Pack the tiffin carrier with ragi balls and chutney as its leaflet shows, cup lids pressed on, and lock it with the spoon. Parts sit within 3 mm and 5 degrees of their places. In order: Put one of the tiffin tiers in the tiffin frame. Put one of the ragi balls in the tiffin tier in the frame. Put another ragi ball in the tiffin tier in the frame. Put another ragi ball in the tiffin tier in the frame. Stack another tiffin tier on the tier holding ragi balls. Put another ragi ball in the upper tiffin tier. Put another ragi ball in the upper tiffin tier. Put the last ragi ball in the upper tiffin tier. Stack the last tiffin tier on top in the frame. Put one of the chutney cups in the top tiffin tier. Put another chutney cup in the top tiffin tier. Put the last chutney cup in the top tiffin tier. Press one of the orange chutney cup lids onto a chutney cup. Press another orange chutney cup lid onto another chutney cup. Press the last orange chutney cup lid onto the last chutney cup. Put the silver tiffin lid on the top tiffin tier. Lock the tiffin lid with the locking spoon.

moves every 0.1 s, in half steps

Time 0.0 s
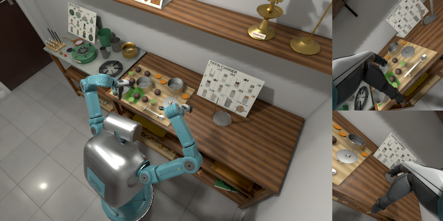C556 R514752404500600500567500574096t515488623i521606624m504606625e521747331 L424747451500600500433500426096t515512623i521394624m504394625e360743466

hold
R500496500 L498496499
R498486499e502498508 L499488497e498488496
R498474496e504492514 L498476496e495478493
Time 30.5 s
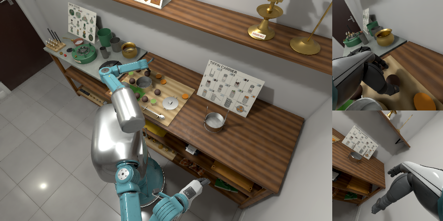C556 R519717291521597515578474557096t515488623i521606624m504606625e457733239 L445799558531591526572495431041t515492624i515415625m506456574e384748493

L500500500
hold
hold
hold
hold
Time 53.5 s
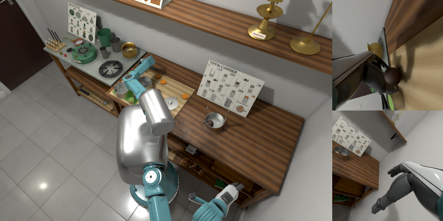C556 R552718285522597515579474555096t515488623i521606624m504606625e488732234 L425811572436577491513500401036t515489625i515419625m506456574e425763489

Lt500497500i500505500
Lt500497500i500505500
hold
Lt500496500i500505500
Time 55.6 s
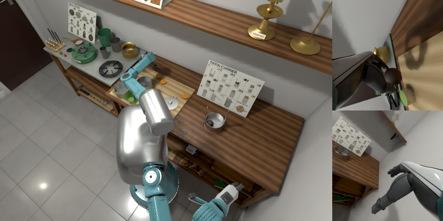C556 R552718285522597515579474555096t515488623i521606624m504606625e488732234 L431796570436577497505500400032t515488624i515425625m506456572e421759488

L586480459499534502500e486508488
L595492455500538500500
L597496456500538500500
L595498455498538499500
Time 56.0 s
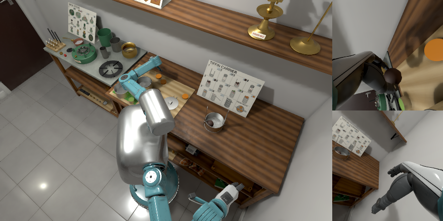C556 R552717285522597515579474555096t515488623i521606624m504606625e489732234 L450794562437576515478500402032t515488624i515425625m506456572e418759486

L597496456498540499500e500500500
L597496456498540499500e505504503
L595496455500540500500e508498507
L590496455500538500500e513498510
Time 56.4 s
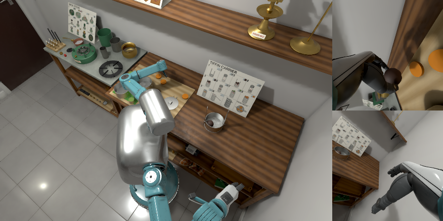C556 R552718285522597515579474556096t515488623i521606624m504606625e489733234 L471793553444576532451500413032t515488624i515425625m506456572e419759486

L585496457498538499500
L580496458498538499500
L575496458500540500500
L569496457500540500500e502496504
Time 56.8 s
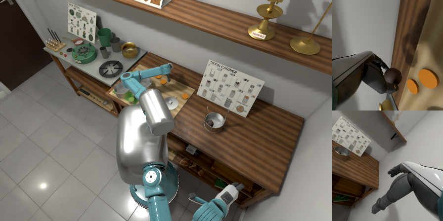C556 R552718285522597515579474556096t515488623i521606624m504606625e488732234 L488792544455576547428500430032t515488624i515425625m506456572e421758488

L563496458498540499500e502502501
L561496459498538499500e505502503
L558496460500538500500
L554498458500540500500
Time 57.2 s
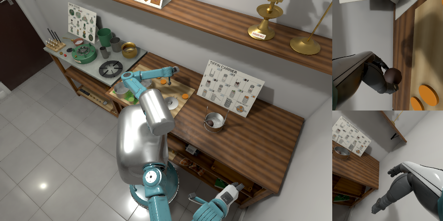C556 R552718285521597515579474556096t515488623i521606624m504606625e489733234 L501792536469576557412500453032t515488624i515425625m506456572e422758489

L552498458500540500500
L549496459498538499500
L548496461498538499500e503500502
L545498461500540500500
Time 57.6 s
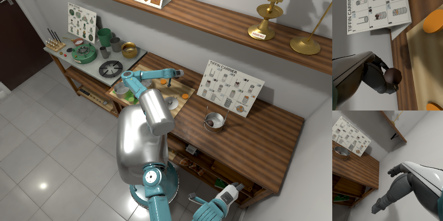C556 R552718285521597515579474556096t515488623i521606624m504606625e489733234 L512791528487576563402500480032t515488624i515425625m506456572e422756490

L544498460500540500500
L542496459498540499500
L541496461498538499500
L540498463500538500500
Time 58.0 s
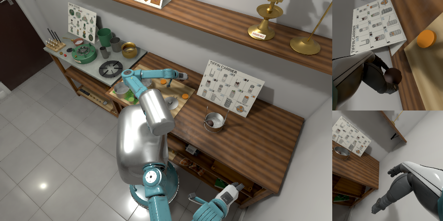C556 R552717285522597515579474556096t515488623i521606624m504606625e489733235 L521791519505577564400499508032t515488624i515425625m506456572e423754491

L538498462500540500500e508490507
L536498461500540500500e509490508
L535496463498538499500e510486510
L535496463498538499500e511484513
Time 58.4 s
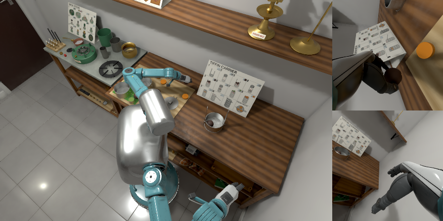C556 R552717285522597515579474556096t515488623i521606624m504606625e489732234 L529790512520577561405499533032t515488624i515425625m506456572e425751492

L535498463500540500500
L533498463500540500500
L533498463500540500500
L532498465500538500500
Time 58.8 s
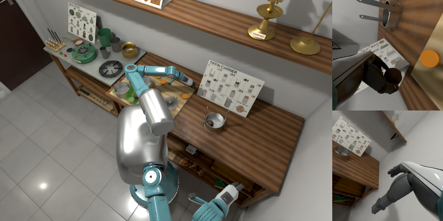C556 R552718285522597515579474555096t515488623i521606624m504606625e488732234 L537790503539577551421499561032t515488624i515425625m506456572e429746495

L530498464500538500500e527494513
L530496464498540499500
L530498464498540499500
L530498464500540500500
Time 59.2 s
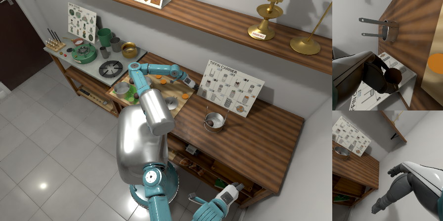C556 R552718285522597515579474556096t515488623i521606624m504606625e489733234 L544789495552577538441500581032t515488624i515425625m506456572e435745498

L530498464500540500500
L530496464500540500500
L530498464500538500500
L530498464500538500500
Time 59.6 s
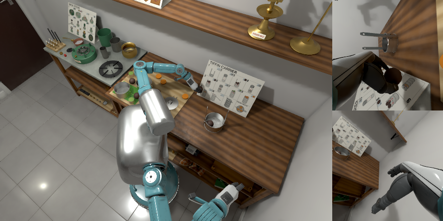C556 R552718285522597515579474556096t515488623i521606624m504606625e489733234 L551789487560577522466500594032t515488624i515425625m506456572e444744501

L531498467500540500500
L531498467501540498500
L532498465501538498500
L532498465500538500500
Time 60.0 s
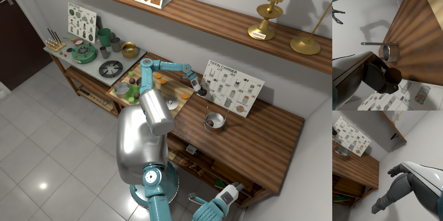C556 R552718286522597515579474556096t515488623i521606624m504606625e489733234 L557789480564576506491500600032t515488624i515425625m506456572e456742504

L532496465500540500500
L532498465500540500500
L532498465500538500500
L532498465500538500500
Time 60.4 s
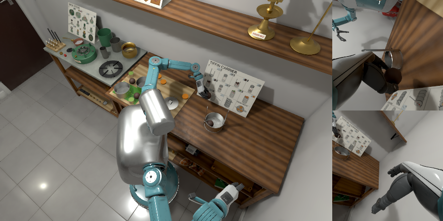C556 R552718285522597515579474555096t515488623i521606624m504606625e489733234 L564788471563576485523500597032t515488624i515425625m506456572e471739504

L532498465500538500500e579478488
L533498466500538500500
L533496466502538501500
L534498464502540501500e583506472
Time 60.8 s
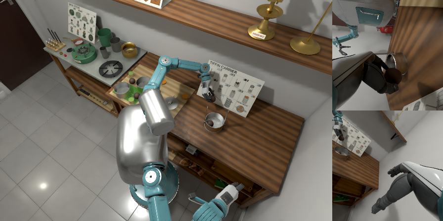C556 R552718285522597515579474555096t515488623i521606624m504606625e488732234 L571787463556577468549500587032t515488624i515425625m506456572e488735500

L535498463500538500500e581518468
L532502456500538500500e577524463
L532502445501536498500e577524459
L524506426501526498500e557528466
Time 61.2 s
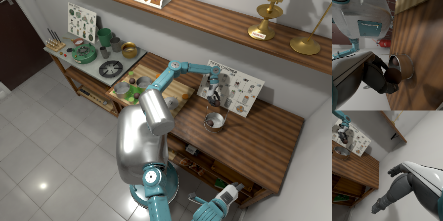C556 R552718286522597515579474556096t515488623i521606624m504606625e488732234 L576788454547576456569500572032t515488624i515425625m506456572e504740492

L515510410500514500500e537526475
L506514402500506500500
L502514400
L501514406
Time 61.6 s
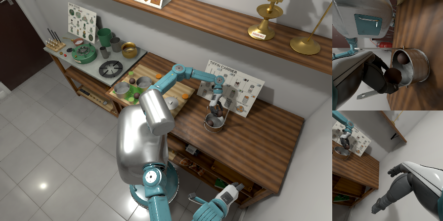C556 R552718285522597515579474556096t515488623i521606624m504606625e489733235 L578791431543577453574500567032t515488624i515425625m506456572e511744488

L500512419
L500506452
Le505494496
L500500500
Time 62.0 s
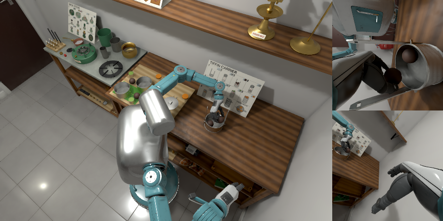C556 R552717285522597515579474556096t515488623i521606624m504606625e488732234 L579792422544577453574500568032t515488624i515425625m506456572e513745485

hold
hold
hold
hold
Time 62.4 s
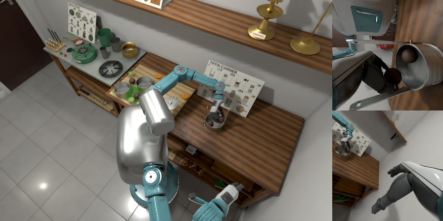C556 R552718285522597515579474555096t515488623i521606624m504606625e488732234 L579792422544577453574500568032t515488624i515425625m506456572e513744485

L497528501
L497554501
L497566501
L497560501500498500500
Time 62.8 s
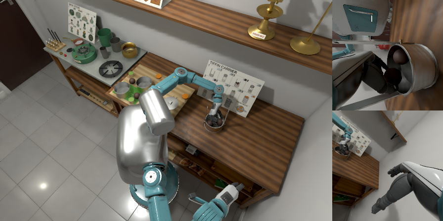C556 R552718285522597515579474555096t515488623i521606624m504606625e488732234 L578801423544577453574500568032t515488624i515425625m506456572e514749485

L498546499
L501530498e506508494
L503518499
L503512499
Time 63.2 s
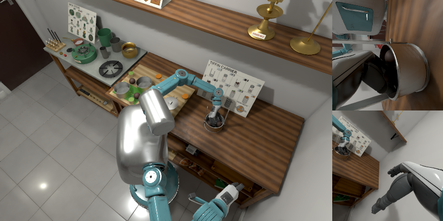C556 R552718285522597515579474556096t515488623i521606624m504606625e488732234 L578809422544577453573500568032t515488624i515425625m506456572e514752484

L501510498
L500510500
L500508500
hold
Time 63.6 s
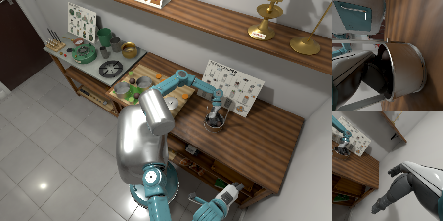C556 R552718285522597515579474556096t515488623i521606624m504606625e488732234 L578811422544577453573500568032t515488624i515425625m506456572e514753483

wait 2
Li500503500
Lt500498500i500499500m500500501
Lt500501500i500494500m500500502
Li500493500
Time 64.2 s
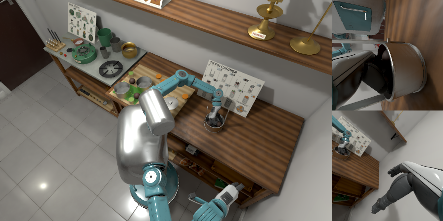C556 R552718285522597515579474555096t515488623i521606624m504606625e488732234 L578811422544577453573500568034t515488624i515422626m506456573e514753483

hold
hold
hold
hold
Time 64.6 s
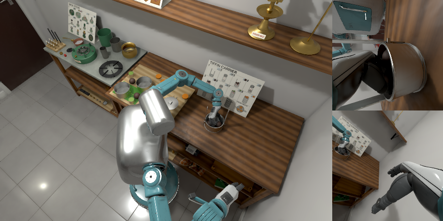C556 R552718285522597515579474555096t515488623i521606624m504606625e488732234 L578811422544577453573500568037t515489624i515418626m506456574e514753483

L500484500
L500464500
L499446502
L499438502
